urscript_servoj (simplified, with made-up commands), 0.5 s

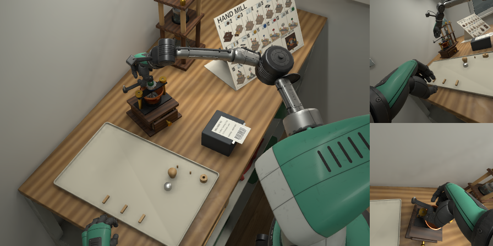R joints 136 59 -111 82 74 -75 74, 651 -400 1056, 18 15 -97, 69 -72 2, 5, tips 18 33 107, 18 61 108, 7 43 74, -10 40 66, -22 39 60. L joints 67 48 -43 94 115 -57 -35, 564 85 968, 1 -55 -83, -41 76 -51, 16, tips 15 -32 124, 21 -62 125, 4 -62 125, -13 -63 122, -28 -65 109. Torso joints 174. Base. Camera 256 473 2004, 16 -61 -78, -97 -25 -1
right: servoj([2.3714, 1.0258, -1.9345, 1.4365, 1.2932, -1.3049, 1.2845])
right: rq_move(243)
right: set_thumb([0.018, 0.033, 0.107])
right: set_index([0.018, 0.061, 0.108])
right: set_middle([0.007, 0.043, 0.074])
right: set_ring([-0.010, 0.040, 0.066])
right: set_little([-0.022, 0.039, 0.060])
left: servoj([1.1638, 0.8365, -0.7535, 1.6453, 2.0004, -0.9966, -0.6080])
left: rq_move(213)
left: set_thumb([0.015, -0.032, 0.124])
left: set_index([0.021, -0.062, 0.125])
left: set_middle([0.004, -0.062, 0.125])
left: set_ring([-0.013, -0.063, 0.122])
left: set_little([-0.028, -0.065, 0.109])
set_torso([0.174])
set_base([0.000, 0.000, 0.0000])

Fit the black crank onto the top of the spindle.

right: servoj([2.4039, 1.0113, -1.9567, 1.4166, 1.2743, -1.4479, 1.1782])
right: rq_move(255)
right: set_thumb([0.018, 0.037, 0.105])
right: set_index([0.019, 0.055, 0.106])
right: set_middle([0.007, 0.043, 0.073])
right: set_ring([-0.010, 0.040, 0.064])
right: set_little([-0.021, 0.039, 0.058])
left: set_thumb([0.015, -0.031, 0.124])
left: set_middle([0.004, -0.063, 0.125])
left: set_little([-0.028, -0.064, 0.109])
set_base([0.000, 0.000, 0.0002])
